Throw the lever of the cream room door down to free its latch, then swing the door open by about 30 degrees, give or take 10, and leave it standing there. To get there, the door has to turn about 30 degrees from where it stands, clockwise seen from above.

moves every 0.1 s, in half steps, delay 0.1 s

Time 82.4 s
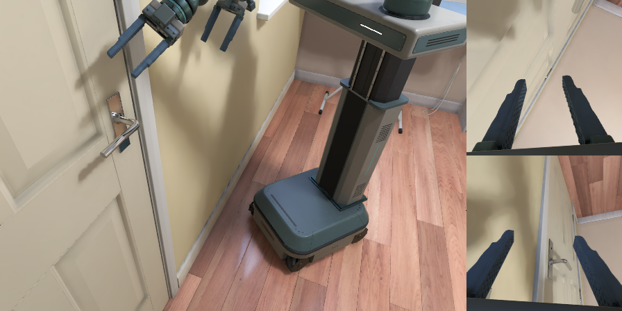C541 R492598486458582462567500426080e536546526 L449576401440546434577556470048e509546451

R503548502e498542499 L503546502e498542499
R502546501e498542499 L502544504e500542500
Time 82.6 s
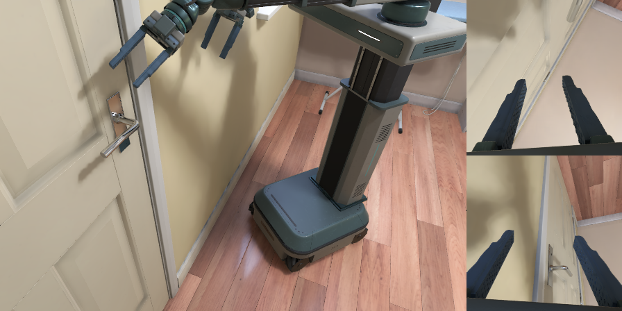C541 R492604486458583463567500426080e536552526 L449581401441546434577556470048e509552451

R502548501e498544499 L502544501e498544499
R502548501e498542499 L502546501e498542499
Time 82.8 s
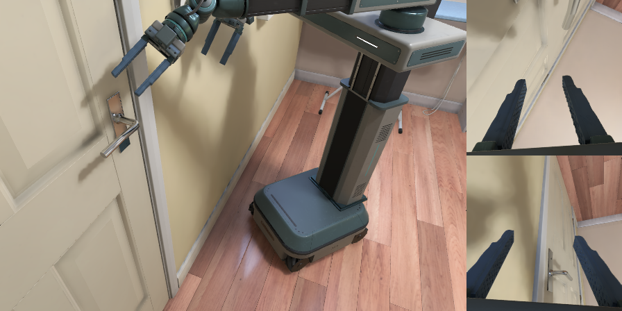C541 R492609486458583462567500426080e536557526 L449586401441546434577556470048e509557451

R502548501e498542499 L502544501e498542499
R502548501e498542499 L502544501e498542499
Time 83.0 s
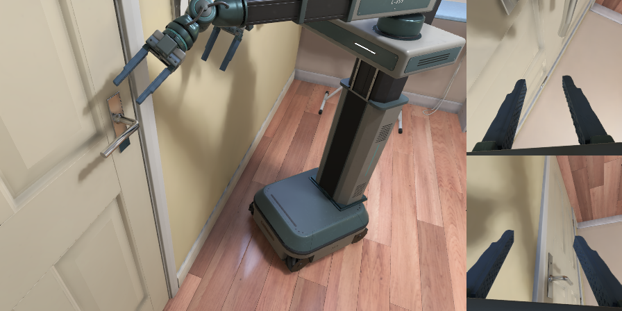C541 R492614486458583463567500426080e536562526 L449591401441546434577556470048e509562451

R503548502e498542499 L502546501e498542499
R503548502e498542499 L502544501e500542500
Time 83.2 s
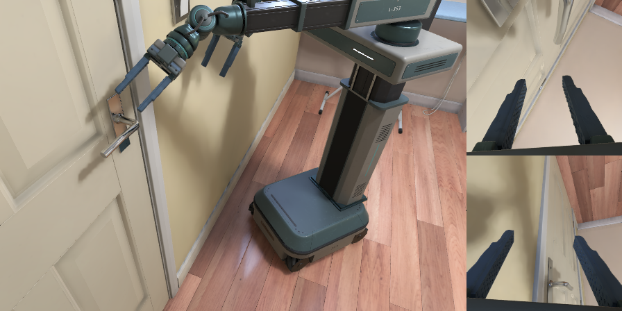C541 R492619486458583463567500426080e536567526 L449596401441546434577556470048e509567451

R502548501e498542499 L503544502e500542500
R502548501e497542498 L503544502e500542500
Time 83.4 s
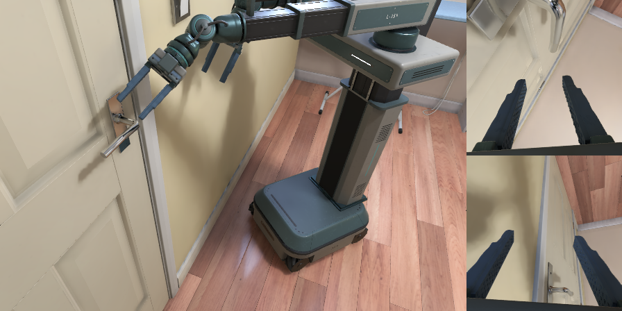C541 R492624486458583463567500426080e536572526 L449601401441546434577556470048e509572451

R502546501e498542499 L502544501e500542500
R502540501e502542501 L502538501e500542500
